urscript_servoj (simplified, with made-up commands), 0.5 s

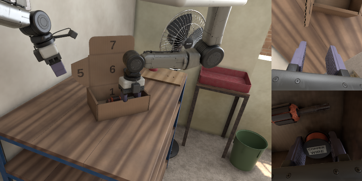R joints 3 18 -63 105 11 -90 80, 221 -33 884, 0 0 -100, -27 -96 0, 49. L joints 58 55 -97 115 73 -54 -46, 364 202 1025, -9 -33 -94, -96 28 0, 43. Torso joints 591. Base. Camera -322 477 1329, 63 -62 -47, -67 -74 8
right: servoj([0.0567, 0.3154, -1.1053, 1.8346, 0.1917, -1.5744, 1.3911])
right: rq_move(122)
left: servoj([1.0170, 0.9613, -1.7002, 2.0103, 1.2687, -0.9441, -0.8045])
left: rq_move(140)
set_torso([0.591])
set_base([0.000, 0.000, 0.0000])

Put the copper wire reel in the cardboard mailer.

right: servoj([0.0622, 0.3074, -1.1220, 1.7562, 0.1882, -1.5023, 1.3915])
right: rq_move(92)
left: servoj([1.0165, 0.9610, -1.7003, 2.0094, 1.2688, -0.9432, -0.8052])
set_base([0.000, 0.000, 0.0002])
